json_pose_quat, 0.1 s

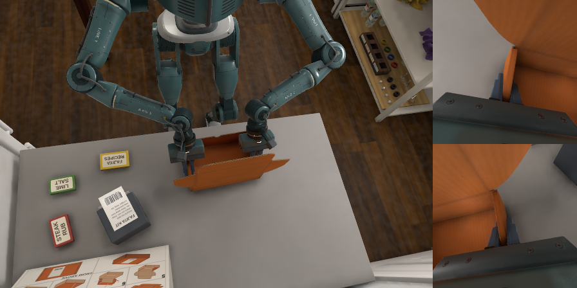R 555 -114 33, 59 2 -81, 3 -100 -1, 9. L 548 121 28, 57 3 -82, 4 -100 0, 9. Base. Camera 850 -157 1035, -36 14 -92, 17 98 8
{"right": {"position": [0.555, -0.114, 0.033], "rotation": [0.009, -0.951, -0.013, -0.310], "gripper": 0.009}, "left": {"position": [0.548, 0.121, 0.028], "rotation": [0.008, -0.955, -0.018, -0.297], "gripper": 0.009}, "base": [0.000, 0.000, 0.000]}

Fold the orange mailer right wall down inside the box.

{"right": {"position": [0.553, -0.116, 0.009], "rotation": [0.008, -0.953, -0.010, -0.302], "gripper": 0.008}, "left": {"position": [0.549, 0.121, 0.023], "rotation": [0.009, -0.953, -0.016, -0.303], "gripper": 0.000}}
